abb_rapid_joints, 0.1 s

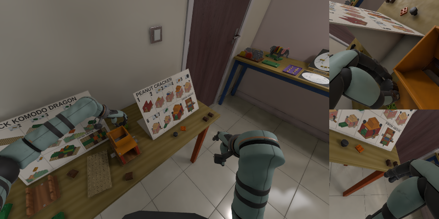R joints 14 -1 -6 144 66 -163 78, 360 -188 972, -3 0 -100, 100 0 -3, 81, tips 13 -10 103, 18 89 104, 3 90 105. L joints 39 53 -34 89 94 -68 -4, 531 246 890, 0 0 -100, -65 76 0, 18, tips 14 -24 105, 18 -54 105, 3 -55 105. Torso joints 285. Base. Head 2 40. Camera 120 4 1417, 71 3 -70, 4 -100 0
T_ROB_R: MoveAbsJ [14.1,-1.2,-5.5,144.2,66.5,-162.8,77.9], vmax, fine, tool0;
T_ROB_R: g_MoveTo 80.6;
T_ROB_R: Set_thumb [12.6,-10.3,103.3];
T_ROB_R: Set_index [17.8,89.0,104.3];
T_ROB_R: Set_middle [3.4,89.6,105.3];
T_ROB_L: MoveAbsJ [39.4,53.0,-33.9,89.1,94.3,-68.4,-4.4], vmax, fine, tool0;
T_ROB_L: g_MoveTo 17.6;
T_ROB_L: Set_thumb [14.0,-24.2,104.5];
T_ROB_L: Set_index [18.2,-53.9,105.1];
T_ROB_L: Set_middle [3.3,-54.8,105.3];
Set_torso [285.3];
Set_base [0.0,0.0,0.0];
Set_head [2.1,40.0];

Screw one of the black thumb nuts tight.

T_ROB_R: MoveAbsJ [14.0,-0.7,-5.7,144.0,66.3,-162.1,77.9], vmax, fine, tool0;
T_ROB_L: MoveAbsJ [43.2,49.5,-32.9,78.4,111.2,-80.3,-28.8], vmax, fine, tool0;
T_ROB_L: g_MoveTo 2.6;
T_ROB_L: Set_thumb [15.6,-54.6,91.0];
T_ROB_L: Set_index [16.7,-35.8,97.5];
T_ROB_L: Set_middle [4.3,-43.9,101.3];
